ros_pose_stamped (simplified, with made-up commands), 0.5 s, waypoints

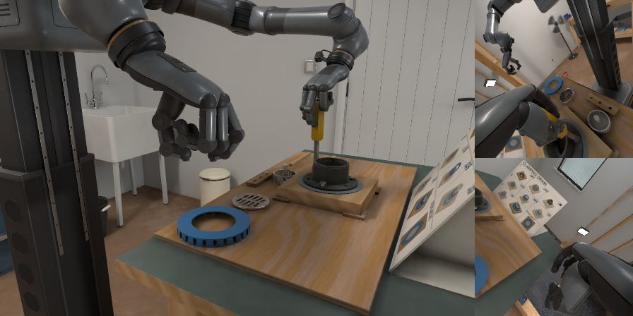R 481 -203 205, 1 0 -100, 99 16 1, 9, tips 17 29 107, 25 64 109, 6 44 75, -13 40 67. L 522 278 191, -2 -1 -100, 37 93 -1, 10, tips 24 -38 121, 25 -59 122, 6 -69 125, -14 -42 55. Base. Camera 690 -535 319, -41 87 -27, 91 42 0
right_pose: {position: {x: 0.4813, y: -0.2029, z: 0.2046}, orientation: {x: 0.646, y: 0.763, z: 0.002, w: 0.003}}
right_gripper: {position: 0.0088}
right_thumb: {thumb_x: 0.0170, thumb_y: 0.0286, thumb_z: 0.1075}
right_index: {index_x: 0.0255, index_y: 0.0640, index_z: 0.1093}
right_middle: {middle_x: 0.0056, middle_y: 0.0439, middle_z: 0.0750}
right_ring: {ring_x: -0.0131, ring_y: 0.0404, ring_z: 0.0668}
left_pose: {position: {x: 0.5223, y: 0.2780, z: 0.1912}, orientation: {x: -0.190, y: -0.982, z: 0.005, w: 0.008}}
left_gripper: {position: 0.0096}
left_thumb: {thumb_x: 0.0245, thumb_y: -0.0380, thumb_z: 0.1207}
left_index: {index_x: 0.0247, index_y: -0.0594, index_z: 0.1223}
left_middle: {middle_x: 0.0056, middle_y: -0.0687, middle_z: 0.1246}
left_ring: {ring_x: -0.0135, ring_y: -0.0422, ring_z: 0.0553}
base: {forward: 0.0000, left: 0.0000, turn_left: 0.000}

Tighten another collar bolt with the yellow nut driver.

right_pose: {position: {x: 0.4818, y: -0.2031, z: 0.2043}, orientation: {x: 0.647, y: 0.763, z: 0.002, w: 0.002}}
right_gripper: {position: 0.0089}
right_thumb: {thumb_x: 0.0169, thumb_y: 0.0286, thumb_z: 0.1074}
right_index: {index_x: 0.0256, index_y: 0.0641, index_z: 0.1095}
right_middle: {middle_x: 0.0056, middle_y: 0.0439, middle_z: 0.0751}
right_ring: {ring_x: -0.0132, ring_y: 0.0404, ring_z: 0.0669}
left_pose: {position: {x: 0.5261, y: 0.2777, z: 0.1916}, orientation: {x: -0.152, y: -0.988, z: 0.001, w: -0.003}}
left_gripper: {position: 0.0372}
left_thumb: {thumb_x: 0.0155, thumb_y: -0.0185, thumb_z: 0.1239}
left_index: {index_x: 0.0258, index_y: -0.0725, index_z: 0.1246}
left_middle: {middle_x: 0.0056, middle_y: -0.0718, middle_z: 0.1247}
left_ring: {ring_x: -0.0133, ring_y: -0.0401, ring_z: 0.0675}
